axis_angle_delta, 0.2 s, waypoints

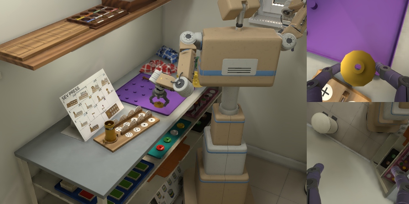R 360 -390 327, 0 0 -100, 0 100 0, 126, tips 0 -74 146, 0 74 147. L 56 443 71, 38 3 -92, -18 -98 -11, 60, tips 0 39 146, 0 -38 146. Base. Camera -1859 436 1285, 85 2 -53, 2 -100 0

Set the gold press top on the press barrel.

right position: 0.0 0.0 0.0
left position: -1.8 3.2 2.0; rotation: 0.55 0.35 0.75 11.7; gripper: 4.5; thumb: 0.0 -2.7 -0.7; index: 0.0 4.0 -1.3
base: 0.0 0.0 0.0
